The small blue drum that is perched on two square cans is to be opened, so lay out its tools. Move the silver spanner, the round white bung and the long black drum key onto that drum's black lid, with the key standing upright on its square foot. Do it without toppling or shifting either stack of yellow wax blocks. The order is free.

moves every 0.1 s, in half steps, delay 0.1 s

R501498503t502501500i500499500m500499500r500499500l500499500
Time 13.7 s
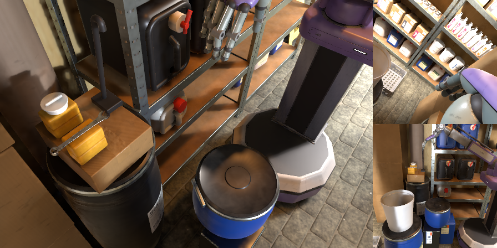C552 R530577358500600500436500423093t515490622i521603619m504605623r487605619l472601598e560539398

Rt500516500i500486504m500487501r499500499l500490505
Rt499516501i500483504m500482502r499488503l496491505
Rt499515500i502491502m499485502r497482504l495489505
Rt500511499i502482501m499482499r497482503l497485505
Ri502482500m500482498r498482502l498484504
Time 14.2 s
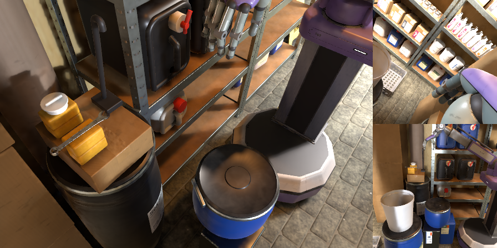C552 R530577358500600500436500423064t515508622i523587623m503586625r485589623l467588605e560539398

Ri501482500m501482497r501482500l500484503
Ri500483498m501483496r502482499l502485501
Ri499483496m501484494r502482498l504486500
Ri498483495m501484493r502483496l505486499
Ri498484494m501485492r502483495l506487498
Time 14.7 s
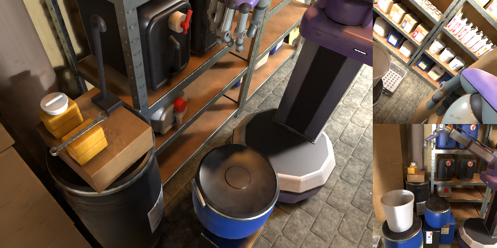C552 R530577358500600500436500423030t515513622i523557620m505558618r486562622l470564607e560539398

Ri498485493m500486491r502484494l506487497
Ri498488493m500487490r502484493l506487496
Ri499492494m500487489r502485492l505487495
Ri499495495m500488488r503486491l505488494
Ri500496496m500490488r502488491l504490494
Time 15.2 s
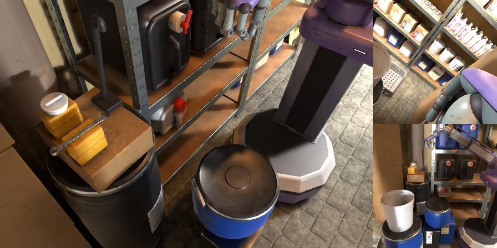C552 R530577358500600500436500423011t515513622i520540610m505537602r490538611l478544601e560539398

R500498504i500496495m500491487r501492492l503493495
R499496506i499496495m501493488r501495494l503495496
Ri499497495m500495489r500497495l503497496
Ri499497495m500498492r500497495l503498496
Ri500497495m500500493r500497495l502498497
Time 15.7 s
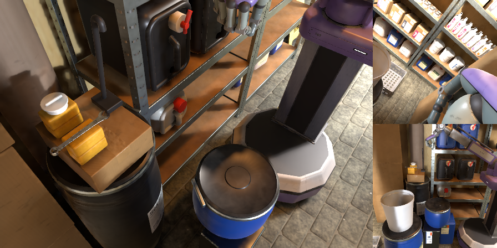C552 R530577359500600500436500423003t515513622i519535603m505527585r491529601l480535594e560538398

Ri500498495m500501494r500498495l503498496
R499500502i500498495m500501494r500498495l503498496
R491506505505500504500i500498495m500501494r500499495l503498496
R481512509511502509500i500498495m500501495r500499495l503498496
R470518513516504513500i500499495r500499495l503498496
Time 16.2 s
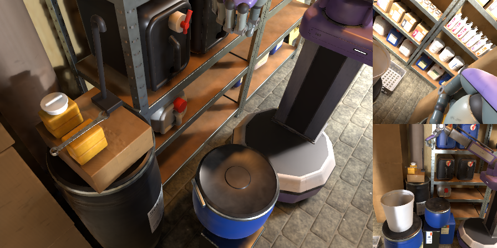C552 R528578360498600503435501424002t515512622i519531595m505528575r491526593l481532590e560539397

R466522514521504518500i500499495r500499495l503499496
R461526516526504522500i500499495r500499495l503499496
R455530518528504525500i500499495r500499495l503499496
R453532519530506526500i500500495r500500495l503499495
R453534519532506527500i500500495r500500495l503499495
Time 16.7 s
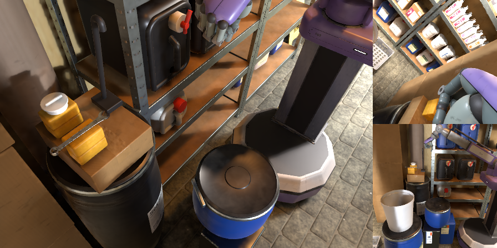C552 R518585364481595524432505427002t515512622i519530587m505529574r492525585l481530584e559545391

R454534517533506529500i500500495r500500495l503499495
R454532517533506529500i500500495r500500495l503499495
R455532518533506529500i500500495r500501495l502499495
R454532517533506529500i500501495r500501495l502500495
R456534516533506529500i500501495r500501495l502500495
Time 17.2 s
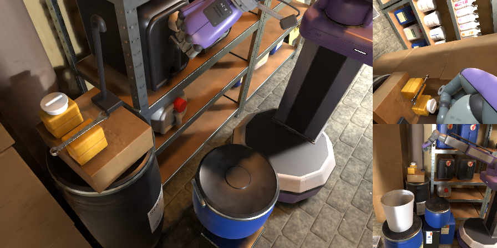C552 R506592368463579549427508432002t515512622i519530579m505529574r492525577l482528577e558556383

R454534515533506529500i500501495l502500495
R454534515533508529500i500501496l502500495
R454534517531508529500r499500500l502500495
R454536517531506529500
R454536517533506529500
